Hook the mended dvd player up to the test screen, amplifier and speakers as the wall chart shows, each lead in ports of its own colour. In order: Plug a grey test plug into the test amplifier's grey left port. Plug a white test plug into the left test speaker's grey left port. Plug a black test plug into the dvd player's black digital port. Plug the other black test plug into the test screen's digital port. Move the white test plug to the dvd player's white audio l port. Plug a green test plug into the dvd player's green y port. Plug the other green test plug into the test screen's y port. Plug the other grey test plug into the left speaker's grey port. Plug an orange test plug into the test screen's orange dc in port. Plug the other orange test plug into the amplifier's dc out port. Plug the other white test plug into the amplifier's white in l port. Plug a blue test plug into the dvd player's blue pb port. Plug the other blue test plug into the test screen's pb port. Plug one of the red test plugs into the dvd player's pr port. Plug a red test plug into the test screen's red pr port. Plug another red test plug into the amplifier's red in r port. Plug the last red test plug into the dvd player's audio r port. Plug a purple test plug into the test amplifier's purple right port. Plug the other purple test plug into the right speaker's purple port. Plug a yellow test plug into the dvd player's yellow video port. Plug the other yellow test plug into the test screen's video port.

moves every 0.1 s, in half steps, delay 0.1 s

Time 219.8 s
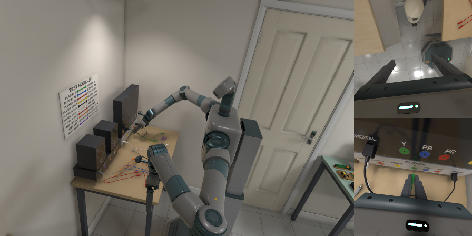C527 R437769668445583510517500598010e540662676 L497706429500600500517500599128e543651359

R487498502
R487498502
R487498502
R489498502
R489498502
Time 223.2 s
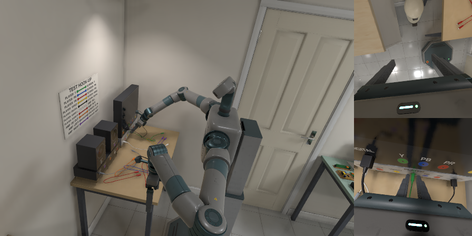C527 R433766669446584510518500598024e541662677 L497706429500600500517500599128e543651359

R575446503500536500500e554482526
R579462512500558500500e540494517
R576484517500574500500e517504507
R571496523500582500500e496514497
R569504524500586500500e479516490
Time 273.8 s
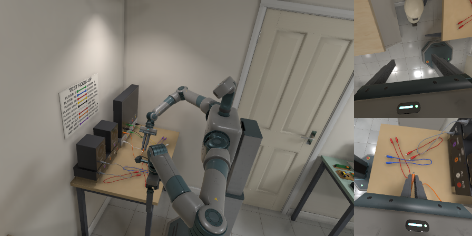C527 R466755586482584449406500533010e534660673 L497706429500600500517500599128e543651359

R449486469498560502500e474510483
R449488469498560502500
R447490468498564500500
R439492467500570502500
R434494462500574502500
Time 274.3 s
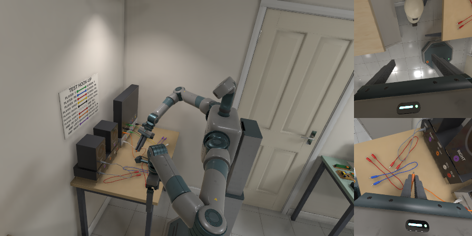C527 R455753579462584461429500571010e528665669 L497706429500600500517500599128e543651359

R426496461500582502500
R422498458500586502500e417564416
R420500458500590502500e406562396
R418504457499590504500e401558379
R414518460502586502500
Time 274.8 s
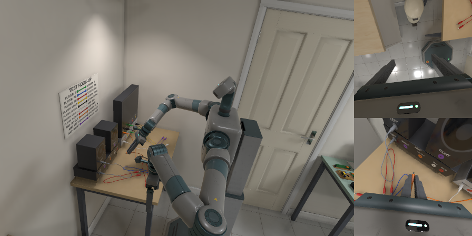C527 R438753570447584490482500598010e512678651 L497706429500600500517500599128e543651359

R410536470502574502500
R418556484502552500500
R429564500502530502500
R448560507
R464546510
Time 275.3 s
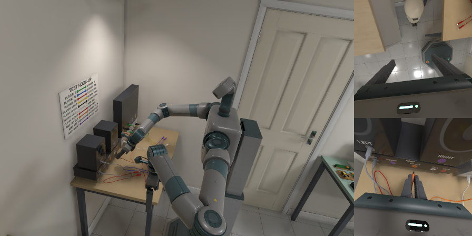C527 R421763566446583510517499598010e501688631 L497706429500600500517500599128e543651359

R481528507
hold
hold
hold
hold
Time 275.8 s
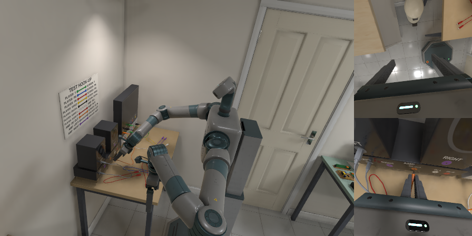C527 R419767567445583510517499598010e501690629 L497706429500600500517500599128e543651359

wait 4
R502498502
hold
hold
R502498502
R497498504
R493498505
R491498505
R489498504
R489498504
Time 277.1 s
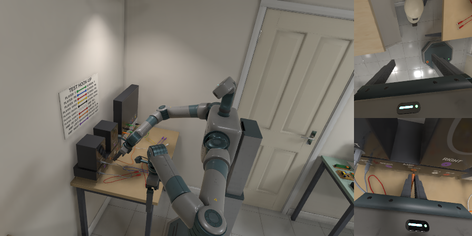C527 R417767568445583510518499598010e500690629 L497706429500600500517500599128e543651359

R489496504
R489496504e493492493
R489496506
R487498506
R484498507
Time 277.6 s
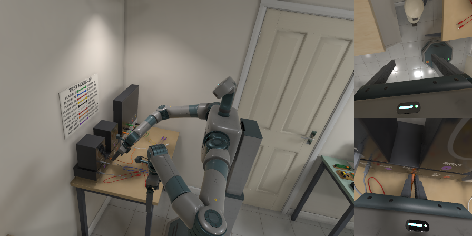C527 R415767568446584510517500599010e500689628 L497706429500600500517500599128e543651359

R483498507
R480498509500500502500
R478498508
R480498509
R502498502500500502500
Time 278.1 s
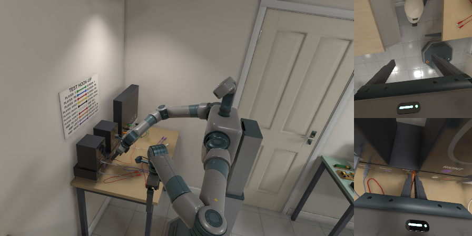C527 R414767568447584509517500599010e499688627 L497706429500600500517500599128e543651359

hold
hold
hold
hold
hold
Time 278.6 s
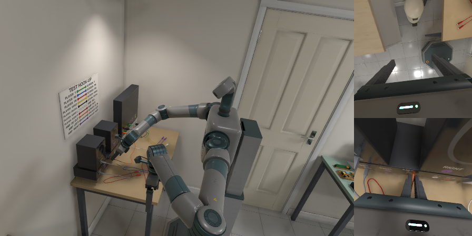C527 R414767568447584509517500599010e499689627 L497706429500600500517500599128e543651359

R501496504501502504500
hold
hold
hold
R501496504500500500500
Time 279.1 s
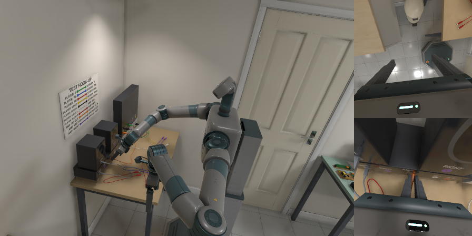C527 R414767568446583510517500598010e499689627 L497706429500600500517500599128e543651359

hold
hold
hold
R502496502500500502514
hold
hold
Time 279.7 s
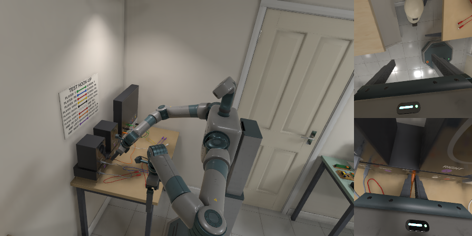C527 R413767568446583509517500599024e500689628 L497706429500600500517500599128e543651359

hold
hold
R502498500
R508492501
R516478499
R533458500500502500500
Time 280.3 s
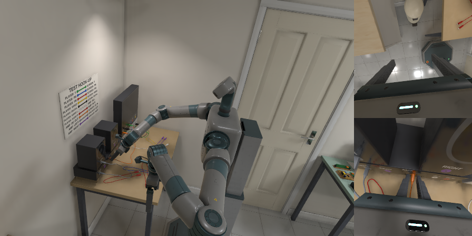C527 R414767568446583509517500599024e500689629 L497706429500600500517500599128e543651359

R553436501500506500500
R575426515500516500500
R595428539500532500500e513472539
R607438561500546498500
R614452579500556498500
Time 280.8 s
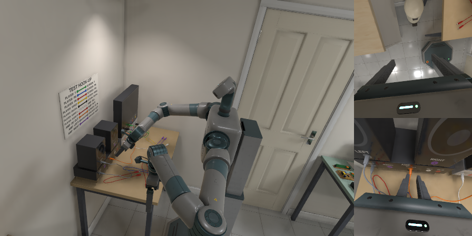C527 R427754571447583515528500596024e502683636 L497706429500600500517500599128e543651359

R617468587500562498500
R618480590502564498500e527508533
R618492592502566498500e521490532
R616502591502566498500e513466533
R616516591502566498500e509452532
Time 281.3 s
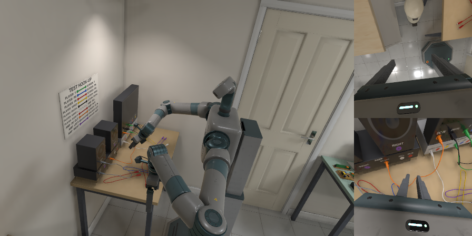C527 R450749589458583536566501575024e508682645 L497706429500600500517500599128e543651359

R614530591500566498500e511454532
R614540591500564498500e522478534
R614546593500564498500e538510537
R614546591500564498500e551528543
R614542591500566498500
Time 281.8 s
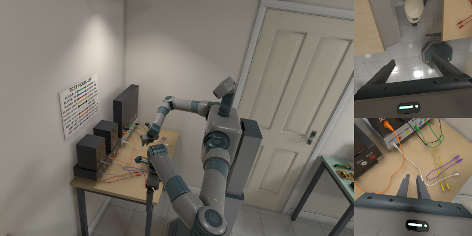C527 R473756608479584551592500538024e514679653 L497706429500600500517500599128e543651359

R616534591500564498500
R616526591500564498500
R614520589500564500500
R611516586500562500500e583504557
R600520578502556500500e577500550
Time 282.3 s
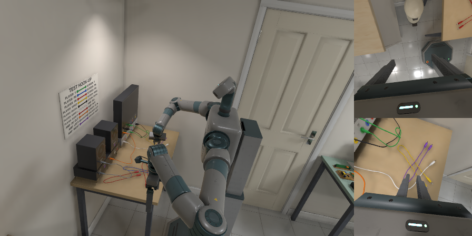C527 R496762627504584554600500493024e531684666 L497706429500600500517500599128e543651359

R582530563502546498500e564506538
R559540543500532498500e549520521
R532542524
R514534511500508500500
R506520503
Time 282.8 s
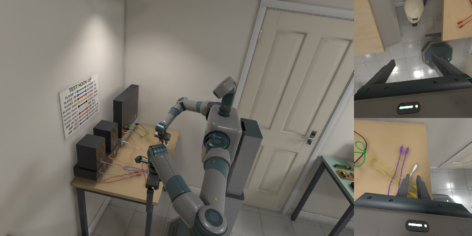C527 R510769637518584552594500467024e540687671 L497706429500600500517500599128e543651359

hold
hold
hold
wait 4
R500500498
hold
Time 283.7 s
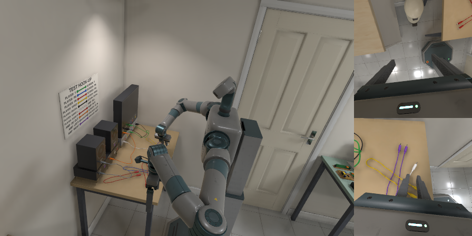C527 R510771637519584552594500466024e540687670 L497706429500600500517500599128e543651359

hold
R502498500
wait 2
R506502511500508500500e512510502
R508504522500518500500e528522505
R515508533500528500500e543534508
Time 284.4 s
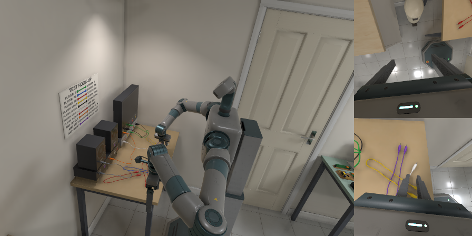C527 R510771638521583551593500463024e542689671 L497706429500600500517500599128e543651359

R517510540500534500500e554544507
R519512544500538500500e558550504
R520514546500538500500e557548502
R521522544502534500500e547542498
R520532538502528500500e539532499
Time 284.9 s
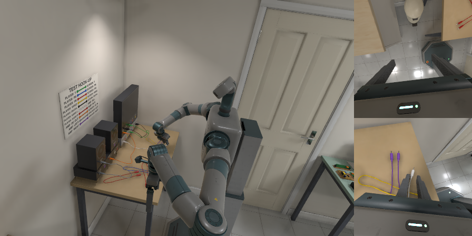C527 R513774647533584544580499440024e553698672 L497706429500600500517500599128e543651359

R516534527e525524496
R509532516
R507520507
R504510503
hold
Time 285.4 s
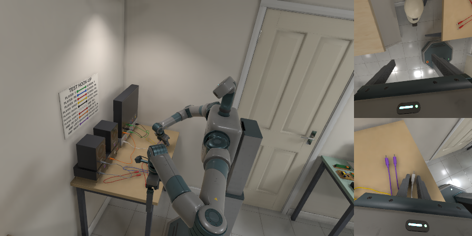C527 R515780651537583542575500434024e557701671 L497706429500600500517500599128e543651359

hold
hold
R502500500500502500476
hold
hold
hold
